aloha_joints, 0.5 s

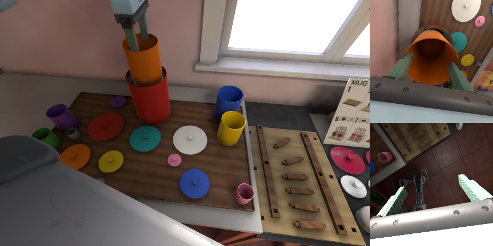R joints 20 118 33 136 123 -83 54, 324 -304 317, 1 0 -100, 1 -100 0, 110. L joints 140 47 -98 78 -79 97 -44, 586 343 309, 3 0 -100, -97 -26 -3, 77. Torso joints 356. Base. Head 24 52. Camera 196 28 545, 57 25 -78, 41 -91 0
[2.450, 0.819, -1.717, 1.361, -1.379, 1.701, -0.773, 0.70, 0.347, 2.057, 0.573, 2.375, 2.147, -1.455, 0.950, 1.00, 0.356, 0.000, 0.000, 0.000, 0.419, 0.905]

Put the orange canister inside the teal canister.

[2.291, 0.851, -1.792, 1.425, -1.438, 1.506, -0.756, 0.74, 0.349, 2.058, 0.575, 2.372, 2.151, -1.457, 0.949, 1.00, 0.355, 0.001, 0.000, 0.000, 0.417, 0.904]
